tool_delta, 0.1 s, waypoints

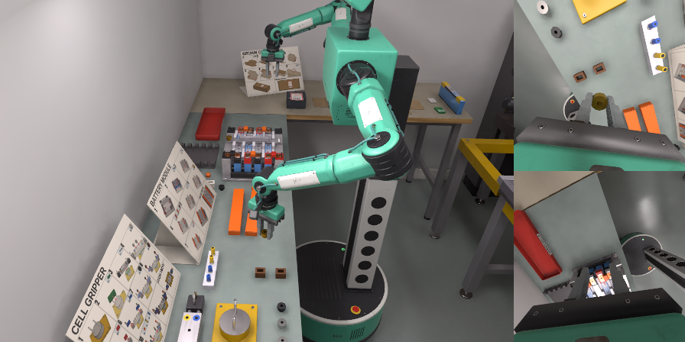R 88 706 1986, 0 100 0, 97 0 -25, 37. L 38 885 979, 0 100 0, -81 -1 58, 25. Base. Camera 1056, 1 55 84, 100 -1 0

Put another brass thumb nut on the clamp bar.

R500500500 L429549492500500481489 B500501500
